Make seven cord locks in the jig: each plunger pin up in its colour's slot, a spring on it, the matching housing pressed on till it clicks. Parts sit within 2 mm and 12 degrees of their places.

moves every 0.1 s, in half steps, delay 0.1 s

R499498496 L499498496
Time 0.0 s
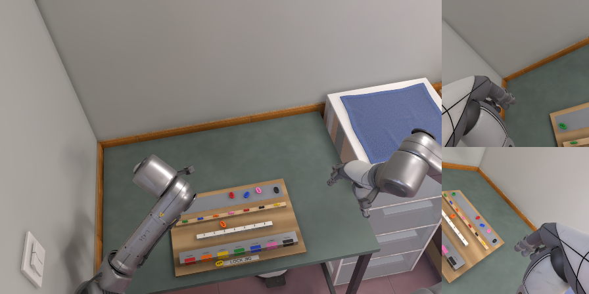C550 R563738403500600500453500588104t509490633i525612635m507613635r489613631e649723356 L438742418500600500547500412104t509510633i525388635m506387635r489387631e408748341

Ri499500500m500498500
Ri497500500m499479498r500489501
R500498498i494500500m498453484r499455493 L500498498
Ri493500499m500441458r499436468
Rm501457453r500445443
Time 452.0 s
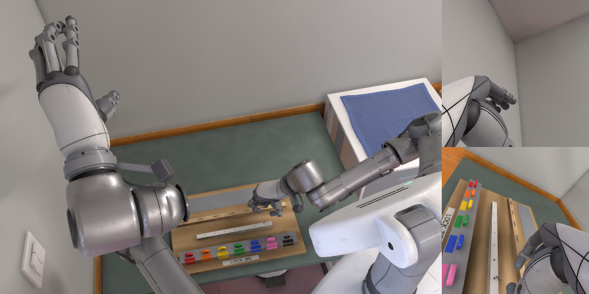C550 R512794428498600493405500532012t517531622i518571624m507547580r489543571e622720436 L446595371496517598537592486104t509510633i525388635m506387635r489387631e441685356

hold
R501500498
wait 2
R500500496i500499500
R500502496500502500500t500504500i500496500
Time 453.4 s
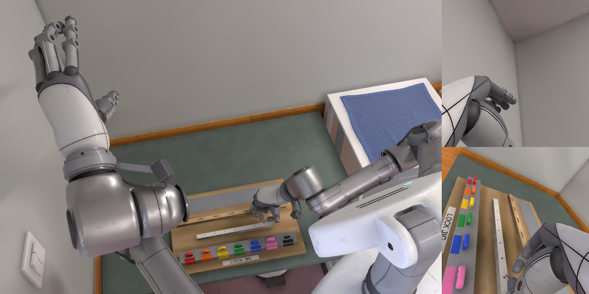C550 R512798426497600493407500537000t518539622i519563623m507547580r489543571e622726433 L446595371496517598537592486104t509510633i525388635m506387635r489387631e441685356

R500506496t500504499i501496498m500501499r500500499
R501506498t499496502i499504502m499500502r500500501
R501504498r500500501
R501502498
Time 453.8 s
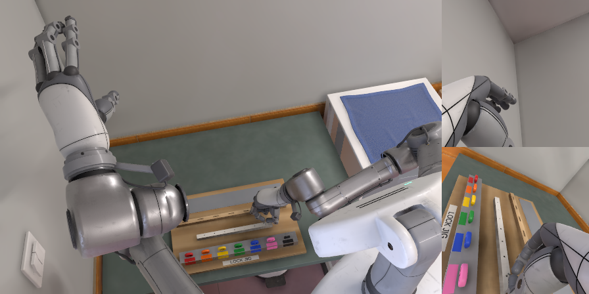C550 R512800425497600493407500536000t518541622i519561623m507547579r489543570e622727433 L446595371496517598537592486104t509510633i525388635m506387635r489387631e441685356

R501502498
R501502498
R499502497
hold
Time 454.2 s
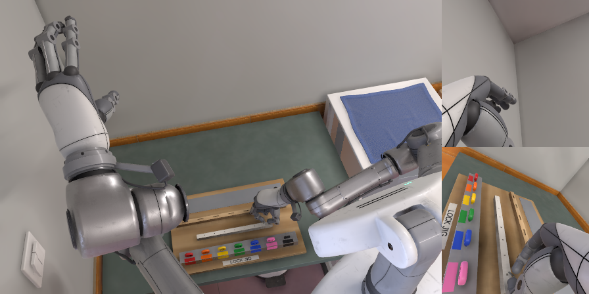C550 R512801426497600493407500536000t518538623i519563624m506547580r489543571e621727433 L446595371496517598537592486104t509510633i525388635m506387635r489387631e441685356

hold
R502498496
R502496496
R499494497
R499492497
R499494497500490500500
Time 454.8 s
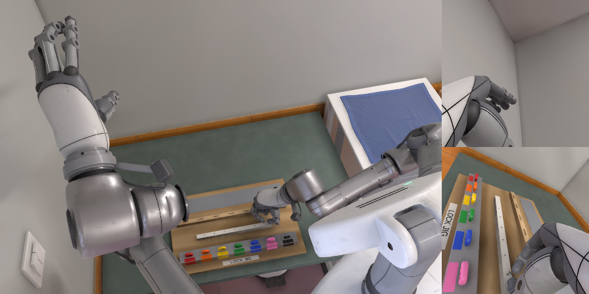C550 R512800425497600493407500536000t518538623i519563624m506547580r489543571e621727433 L446595371496517598537592486104t509510633i525388635m506387635r489387631e441685356

R499496497500480500500
R499498497502484501500
hold
R500500496500498500500
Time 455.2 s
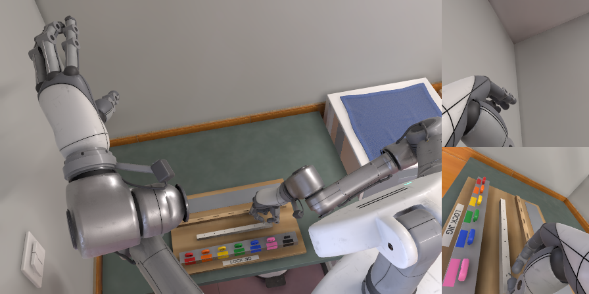C550 R512800425498600493404500527000t518538623i519563624m506547580r489543571e621724435 L446595371496517598537592486104t509510633i525388635m506387635r489387631e441685356

R499500497
R501502498
R501502498
hold
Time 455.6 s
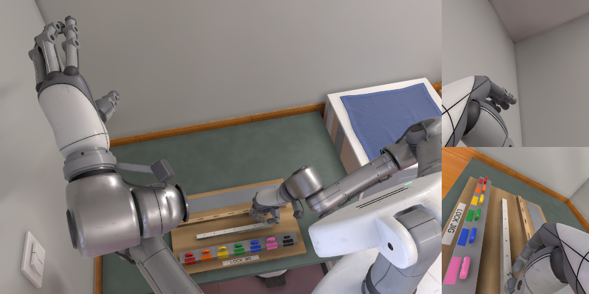C550 R512801425498600493404500527000t518538623i519563624m506547580r489543571e621724435 L446595370496517598537592486104t509510633i525388635m506387635r489387631e441685356

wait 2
Rt501504500i501497500
Rt501506500i501495500
hold
R499500497t501505500i500495500
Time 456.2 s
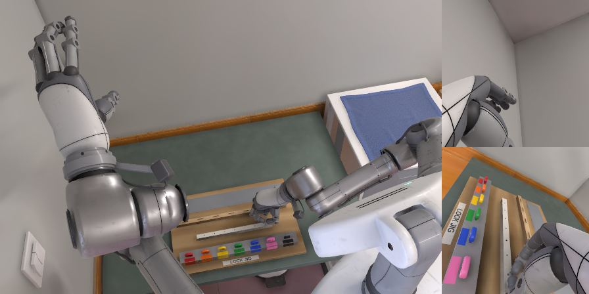C550 R512801425498600493404500527000t518543623i520559624m506547580r489543571e621724435 L446595371496517598537592486104t509510633i525388635m506387635r489387631e441685356

Rt500502499i499499499
Rt500505498i500496498m500500498r500500498
Rt501506498i501495498m501500496r500500497
Rr500500497
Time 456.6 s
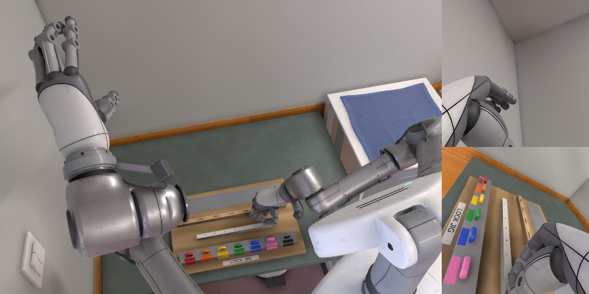C550 R512801425498600493404500527000t519545622i520557623m507547578r489543570e621724435 L446595371496517598537592486104t509510633i525388635m506387635r489387631e441685356

Rm500500496r500500497
R502500496m500500497r500500497
Rm500500497r500500497
Rm500500497r500500497
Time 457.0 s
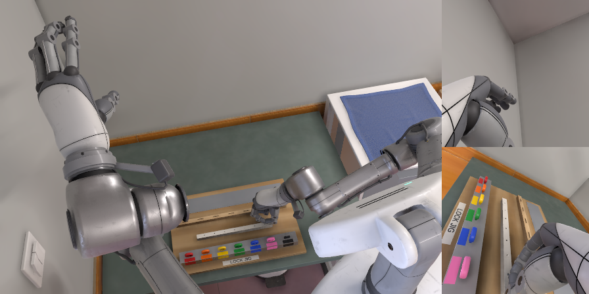C550 R512801425498600493404500527000t519546623i520557623m507547574r489543565e621724435 L446595370496517598537592486104t509510633i525388635m506387635r489387631e441685356

hold
Rm500500497r500501498
R499498497
R499496497
R499494497m500501499r500501499
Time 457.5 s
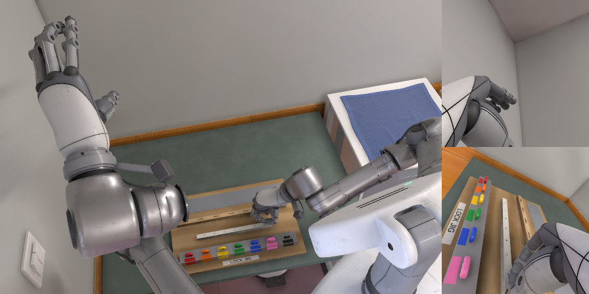C550 R512801425498600493404500527000t519546623i520557623m507547571r489544563e621724435 L446595371496517598537592486104t509510633i525388635m506387635r489387631e441685356

R501492498
hold
R499494497
hold
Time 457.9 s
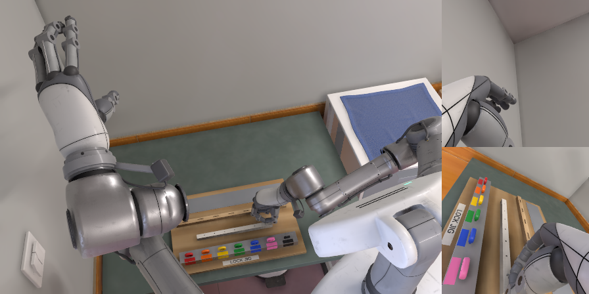C550 R512800425498600493404500527000t519546623i520557623m507548570r489545562e621724435 L446595371496517598537592486104t509510633i525388635m506387635r489387631e441685356

hold
hold
R501498498500496500500
R500498500499490502500
R500498506497480501500
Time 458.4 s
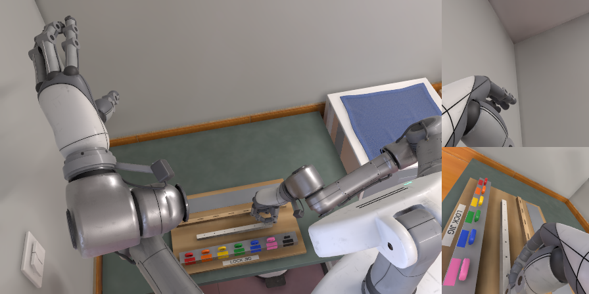C550 R512800425498600493403500525000t519546623i520557623m507548570r489545562e621722436 L446595371496517598537592486104t509510633i525388635m506387635r489387631e441685356

R499500508496468500500
R495498511496460500500
R497498514496460500500e446418547
R497498512496466498500e447424541
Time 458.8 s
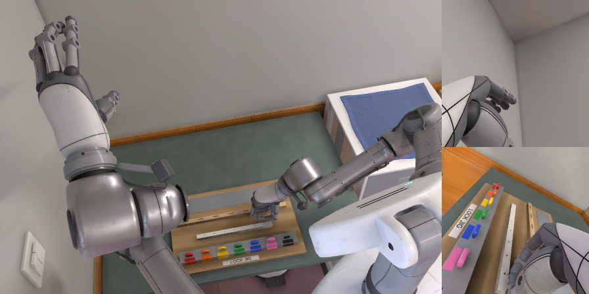C550 R511800427499599490400500502000t519546623i520557623m507548570r489545562e614710443 L446595371496517598537592486104t509510633i525388635m506387635r489387631e441685356

R499498508498476499500e454444529
R499504502498488499500
R501510498
R502514496
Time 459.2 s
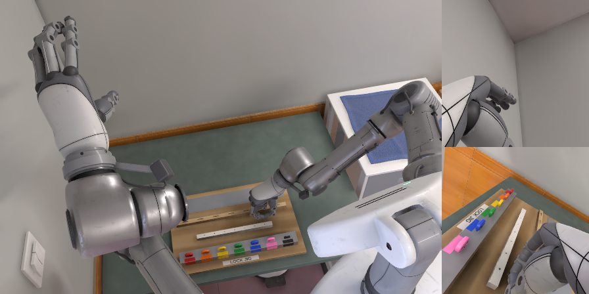C550 R511801429501599488401500487000t519546623i520557623m507548570r489545562e608703446 L446595371496517598537592486104t509510633i525388635m506387635r489387631e441685356

R502512496
R499508497
R499504497
hold
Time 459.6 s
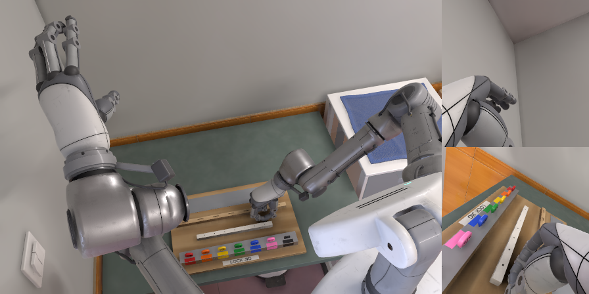C550 R511803429501599488401500487000t519546623i520557623m507548570r489545562e608705446 L446595371496517598537592486104t509510633i525388635m506387635r489387631e441685356

hold
R500498496
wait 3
R500498496
R500498494
R501500492
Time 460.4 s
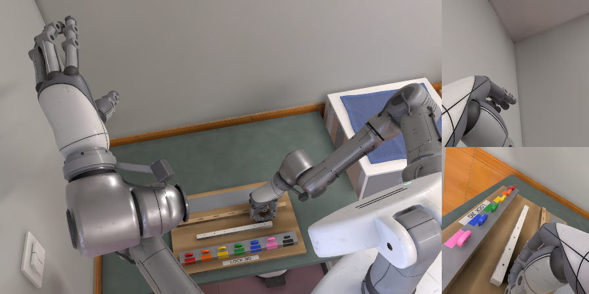C550 R511803429501599488401500487000t519546623i520557623m507548570r489545562e608705446 L446595371496517598537592486104t509510633i525388635m506387635r489387631e441685356

hold
R500498494
hold
R502498496
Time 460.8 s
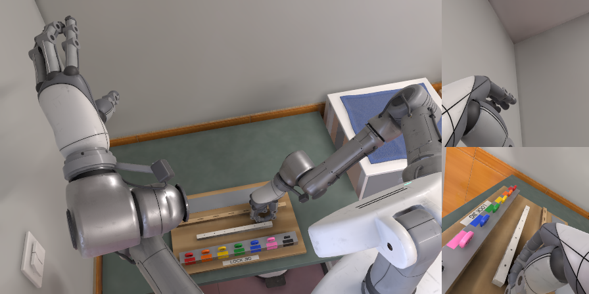C550 R511804428501599488401500487000t519546623i520557623m507548570r489545562e608706446 L446595371496517598537592486104t509510633i525388635m506387635r489387631e441685356

hold
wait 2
Rt501509496i501492496m500500501
Rt503516492i503486491
Rt503519490i504483489m500501499r500501499
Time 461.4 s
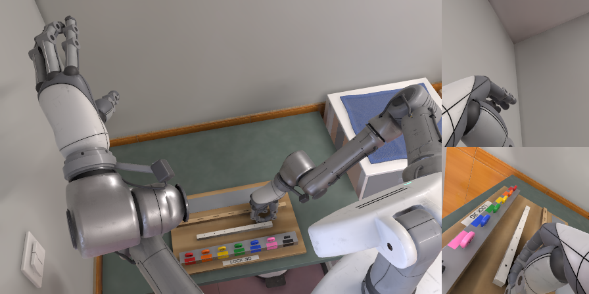C550 R511804428501599488401500487000t519546623i520556623m507548570r489545562e609706446 L446595371496517598537592486104t509510633i525388635m506387635r489387631e441685356

Rt503520490i504482489
Rt503520490m500501498r499501498
Rt503520490
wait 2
R499498497t503520489i504482488
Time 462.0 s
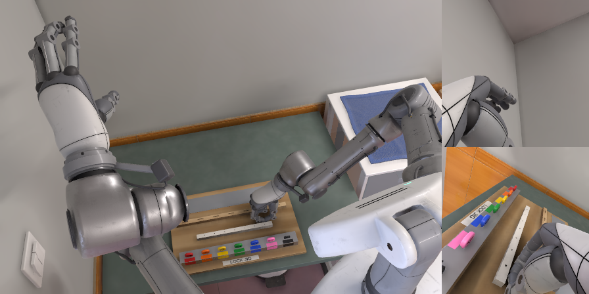C550 R511804428501599488401500487000t519546623i520556624m507549568r488546560e609706446 L446595371496517598537592486104t509510633i525388635m506387635r489387631e441685356

R498498499
R499496502
R498494504
R500494504
R498494504
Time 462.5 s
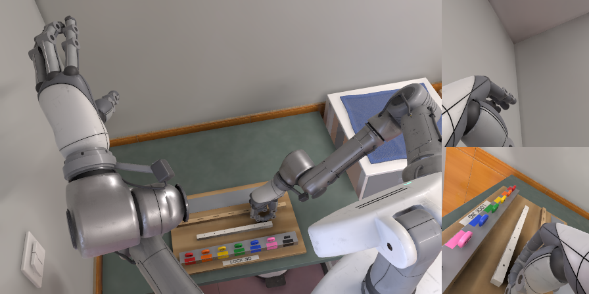C550 R511803429501599488401500487000t519546623i520556624m507549568r488546560e608705446 L446595371496517598537592486104t509510633i525388635m506387635r489387631e441685356

R499494502
R499494502
hold
hold
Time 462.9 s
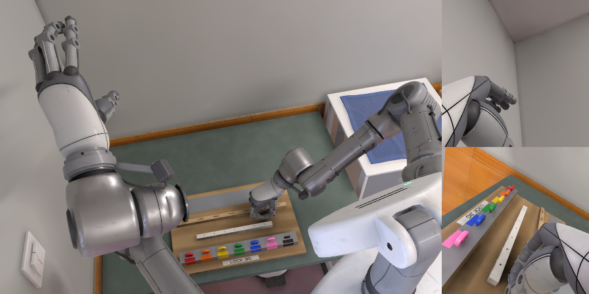C550 R511802430501599488401500487000t519546623i520556624m507549568r488546560e608703447 L446595371496517598537592486104t509510633i525388635m506387635r489387631e441685356

hold
R500496496
hold
R499494497
R501492498t503520489
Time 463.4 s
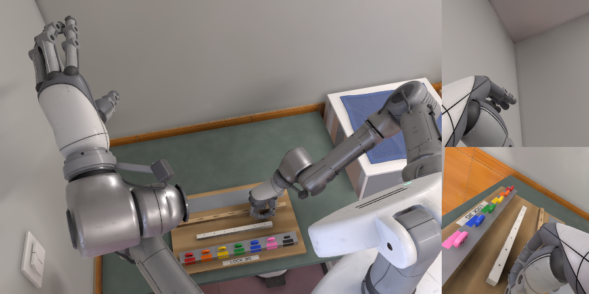C550 R511802430501599488401500487000t519546623i520556624m507549568r488546560e608703447 L446595371496517598537592486104t509510633i525388635m506387635r489387631e441685356

R501490498t503520489
R502490496t503520489
R500488496t503520489
R499484497t503520489
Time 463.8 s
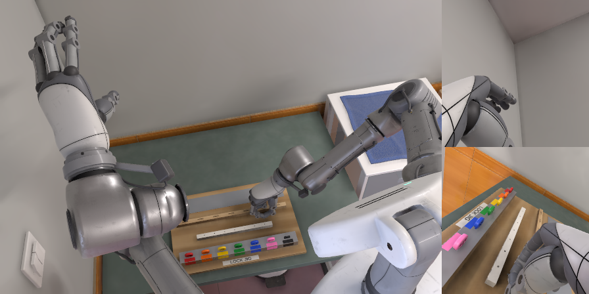C550 R511800430501599488401500487000t519546623i520556624m507549568r488546560e608702447 L446595371496517598537592486104t509510633i525388635m506387635r489387631e441685356

R499470497t503520489
R502460494502500501500t503520489
R506462485513498501500t503520489
R514472476527498502500t503520489
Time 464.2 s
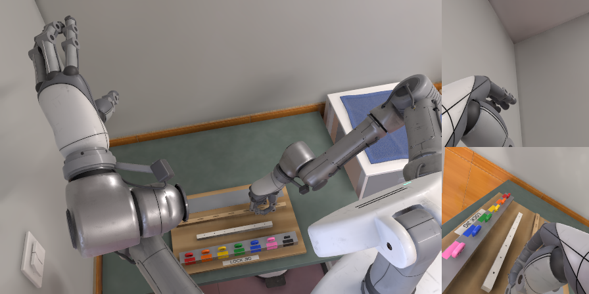C550 R511794430501600492401500487000t519546623i520556624m507549568r488546560e611699447 L446595371496517598537592486104t509510633i525388635m506387635r489387631e441685356

R522486462547498506500t503520489
R531496450567498510500t503520489
R534502443579498513500t503520489
R535502441583498513500t503520489e529618434
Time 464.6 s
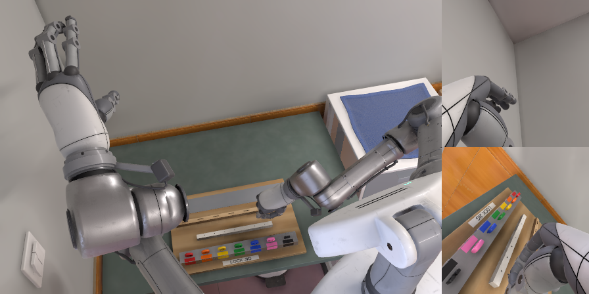C550 R517792423495594534401500485000t519546623i520556624m507549568r488546560e623718437 L446595370496517598537592486104t509510633i525388635m506387635r489387631e441685356

R535504441583498513500t503520489e516616429
R534508443583498513500t503520489e510612422
R535510447577498512500t503520489e506596427
R530508454567498510500t503520489e501572440
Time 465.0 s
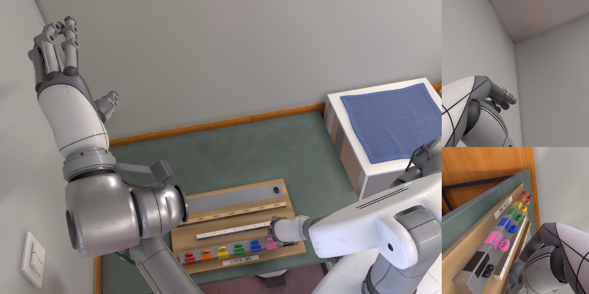C550 R524791414487560579401500484000t519546623i520556624m507549568r488546560e626739422 L446595370496517598537592486104t509510633i525388635m506387635r489387631e441685356

R520506467545498507500t503520489
R510504480524500504500t503520489
R504502491511500500500t503520489
Rt503520489
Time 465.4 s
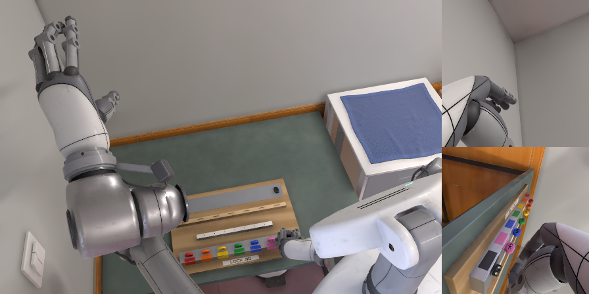C550 R527791410485541590401500484000t519546623i520556624m507549568r488546560e626746416 L446595370496517598537592486104t509510633i525388635m506387635r489387631e441685356

Rt503520489
Rt503520489
Rt503520489
R499500497503500499500t503520489
R500502496506500500500t503520489
R502506494513500501500t503520489
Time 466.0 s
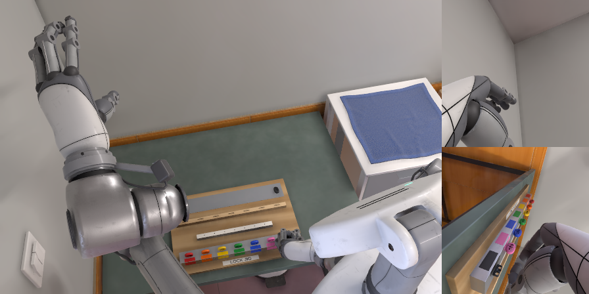C550 R527792410485539591401500484000t519546623i520556624m507549568r488546560e626746416 L446595370496517598537592486104t509510633i525388635m506387635r489387631e441685356

R502508494517500500500t503520489
R502506494515500500500t503520489
R502504496509500499500t503520489
R502504496504500500500t503520489
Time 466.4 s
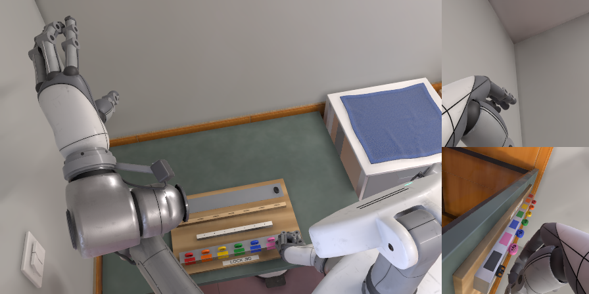C550 R527793409485530594401502484000t519546623i520556624m507549568r488546560e625749414 L446595370496517598537592486104t509510633i525388635m506387635r489387631e441685356

R501504498t503520489
R501504498t503519489
R499504497t503519489
Rt503520489
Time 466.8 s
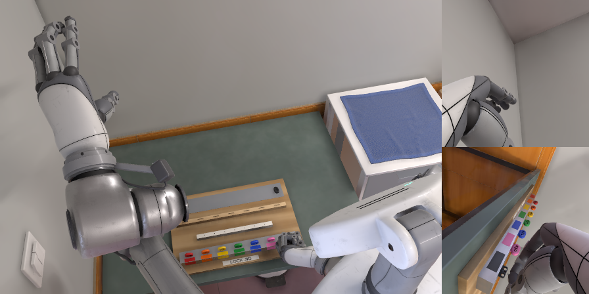C550 R527794409485529594401502484000t519546623i520556624m507549568r488546560e625749413 L446595370496517598537592486104t509510633i525388635m506387635r489387631e441685356

R500502496t503520489
R502502496t503520489
Rt503520489
Rt503520489
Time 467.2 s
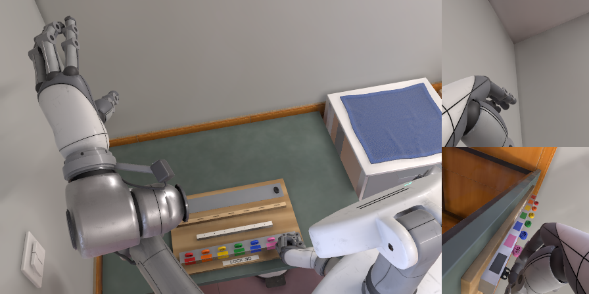C550 R527795409485529594401502484000t519546623i520556624m507549568r488546560e625750413 L446595370496517598537592486104t509510633i525388635m506387635r489387631e441685356

Rt503520489
Rt503520489
Rt503520489
Rt503520489
Rt503520489
R499500497t503520489
Rt503520489
R501500498t503520489
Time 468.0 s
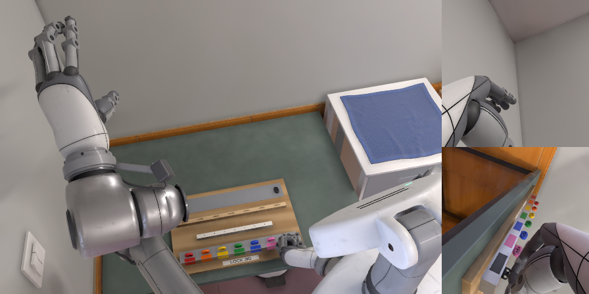C550 R527795409485529594401502484000t519546623i520556624m507549568r488546560e625750413 L446595370496517598537592486104t509510633i525388635m506387635r489387631e441685356

R501500498t503520489
Rt503520489
Rt503519489
Rt503520489
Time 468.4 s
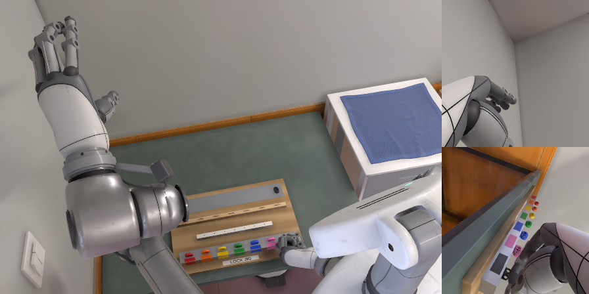C550 R527795409485529594401502484000t519546623i520556624m507549568r488546560e625750413 L446595370496517598537592486104t509510633i525388635m506387635r489387631e441685356

Rt503520489
Rt503520489
Rt503520489
Rt503520489
R501502498t503520489
Rt503520489
Rt503520489
Rt503520489
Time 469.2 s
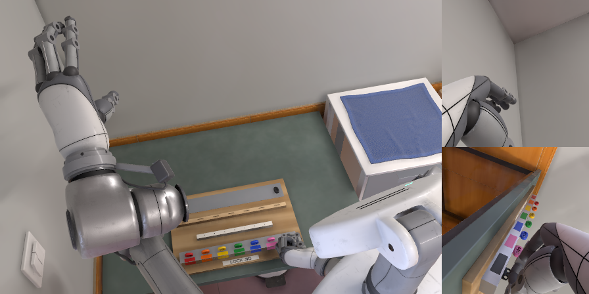C550 R527795409485529595401502484000t519546623i520556624m507549568r488546560e625750413 L446595370496517598537592486104t509510633i525388635m506387635r489387631e441685356

Rt503520489
R501500498t503520489
Rt503520489
R501498498t503520489
Rt503519489
Rt502517491i503484490m500500499
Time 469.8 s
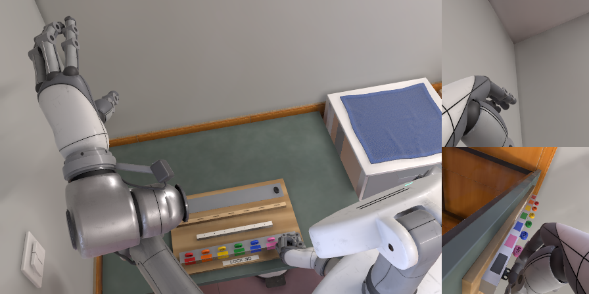C550 R527795409485529594401502484000t519546623i520556624m507549568r488546560e625750413 L446595370496517598537592486104t509510633i525388635m506387635r489387631e441685356

Rt502514493i503487492
Rt502514493
Rt502514493
Rt502514493
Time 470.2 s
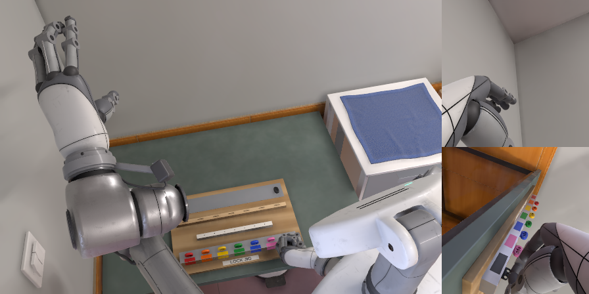C550 R527795409485529594401502484000t519546623i519556624m507549567r488546560e625750413 L446595370496517598537592486104t509510633i525388635m506387635r489387631e441685356

R499498497
hold
R500498496
hold
hold
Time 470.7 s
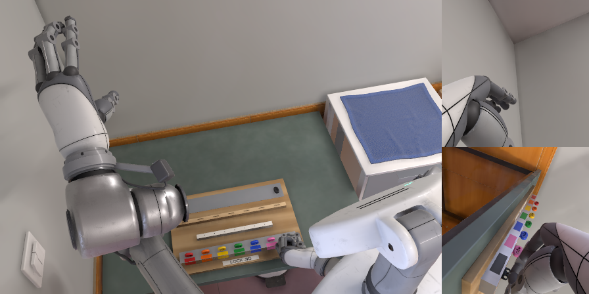C550 R527795409485529594401502484000t519546623i519556624m507549567r488546560e625750413 L446595370496517598537592486104t509510633i525388635m506387635r489387631e441685356

hold
hold
R500498500
hold
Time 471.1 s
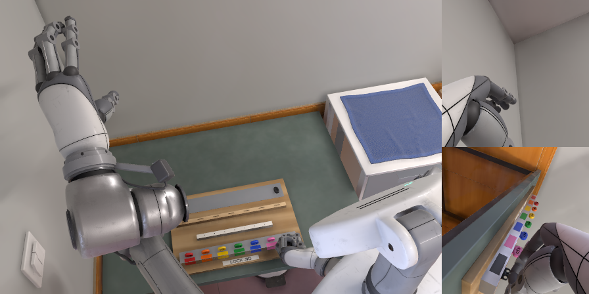C550 R527795409485529594401502484000t519546623i519556624m507549567r488546560e625750413 L446595370496517598537592486104t509510633i525388635m506387635r489387631e441685356

R500498500t501511495i502490494
Rt501504498i501496498
Rt500499500i500501500
hold
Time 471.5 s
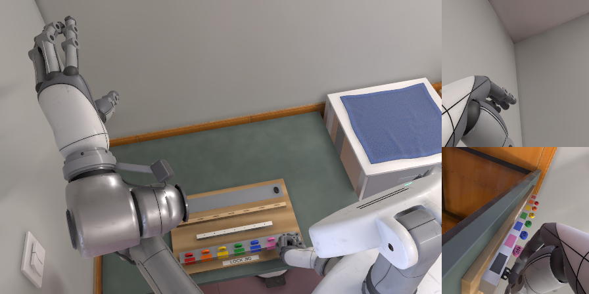C550 R527795409485529594401502484000t519546623i520556624m507549567r488546560e625750413 L446595370496517598537592486104t509510633i525388635m506387635r489387631e441685356

Rt500499500i500502500
Rt500498500
Rt499495500i499504500m500499505r500498505
Rt499493499i499506500m500498508r500499506
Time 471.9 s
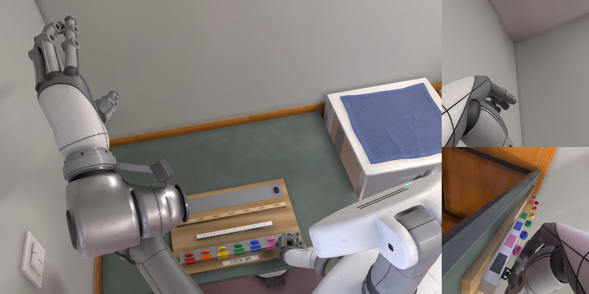C550 R527795409485529594401502484000t519544623i520558624m507549567r488546560e625750413 L446595370496517598537592486104t509510633i525388635m506387635r489387631e441685356

Rt499495499i499504500m500499509r501499506
Rm499500506r501499506
Rm499500505
R499496497m500500502r500499504
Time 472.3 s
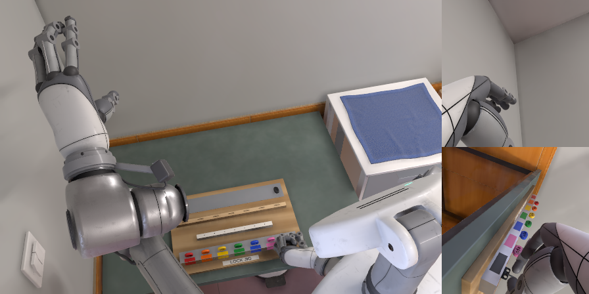C550 R527795409485529594401502484000t518539622i519563624m507547577r489544568e625750413 L446595370496517598537592486104t509510633i525388635m506387635r489387631e441685356

R500492496m500500502
R500488494m500500502
R501484492
R500486494e495496507
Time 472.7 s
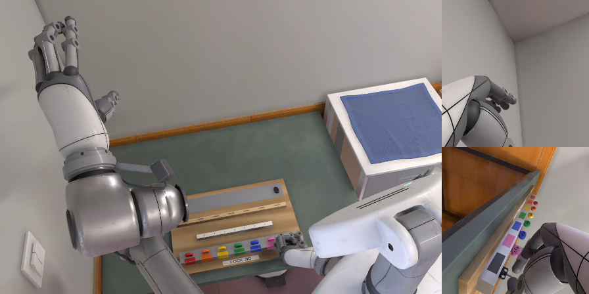C550 R527793409485529594401502484000t518538622i519563624m507546579r489544571e625749413 L446595370496517598537592486104t509510633i525388635m506387635r489387631e441685356

R502490496
hold
hold
hold
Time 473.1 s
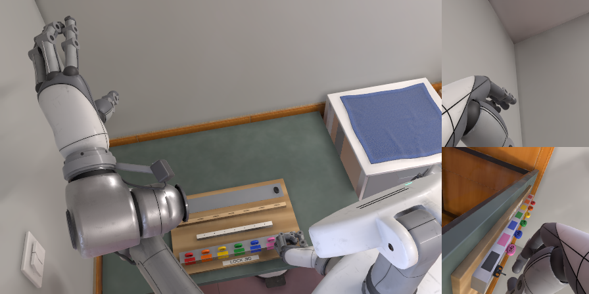C550 R527792408485529594401502484000t518538622i519563624m507546580r489544571e625749414 L446595370496517598537592486104t509510633i525388635m506387635r489387631e441685356

hold
Rt500498500i500502500
R499496497t499495500i499505500
R499494502498504499500t499491500i499508500
R497494514487514499500t499491500i499508500
R492494529477526497500t499494500
R488492549464542498500
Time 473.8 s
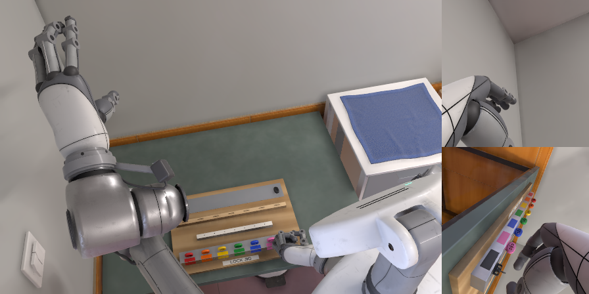C550 R527791410491535593400502490014t516530622i518572624m507547580r489544571e624750413 L446595370496517598537592486104t509510633i525388635m506387635r489387631e441685356

R486488566452556502500e467520497
R487488575447562509500e462518502
R488488577446564515500e464514503
R491490581447566524500e470512499
